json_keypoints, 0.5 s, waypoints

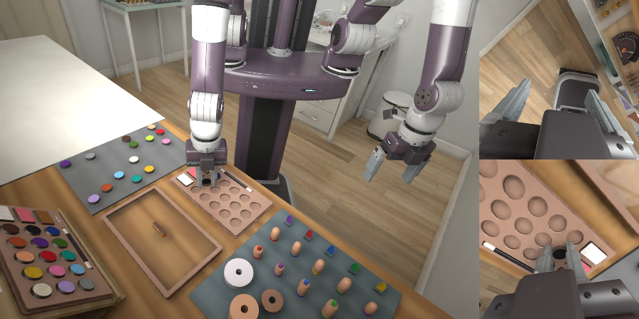R 410 -226 764, -1 0 -100, 12 -99 0, 24. L 429 238 825, 0 0 -100, 0 -100 0, 94. Base. Camera 901 -189 1265, -76 7 -65, 2 100 8
{"right": {"points": [410.9, -226.1, 883.8, 406.9, -204.3, 763.8, 412.4, -248.3, 763.8]}, "left": {"points": [429.3, 237.7, 944.9, 429.1, 180.7, 824.9, 429.1, 294.7, 824.8]}, "base": [0.0, 0.0, 0.000]}

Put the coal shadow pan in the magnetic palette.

{"right": {"points": [411.8, -226.1, 883.5, 406.9, -198.7, 763.5, 413.7, -253.7, 763.5]}, "left": {"points": [429.7, 237.6, 944.9, 429.6, 180.6, 824.9, 429.6, 294.6, 824.9]}}
